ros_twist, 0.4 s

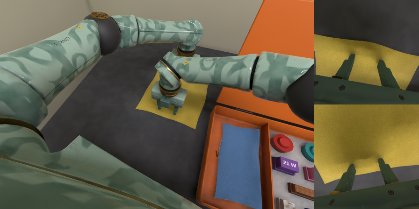R 424 139 24, 1 0 -100, 11 -99 0, 52. L 607 162 21, -1 0 -100, 11 -99 0, 52. Base. Head 29 57. Camera 146 33 514, 47 26 -84, 48 -88 0

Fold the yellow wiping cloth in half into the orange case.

right_twist: {linear: {x: 0.001, y: 0.000, z: -0.007}, angular: {x: 0.00, y: 0.00, z: 0.00}}
right_gripper: {position: 0.052}
left_twist: {linear: {x: -0.001, y: 0.000, z: -0.007}, angular: {x: 0.00, y: 0.00, z: 0.00}}
left_gripper: {position: 0.052}
cmd_vel: {linear: {x: 0.000, y: 0.000}, angular: {z: 0.000}}
head: {pan: 0.00, tilt: 0.00}
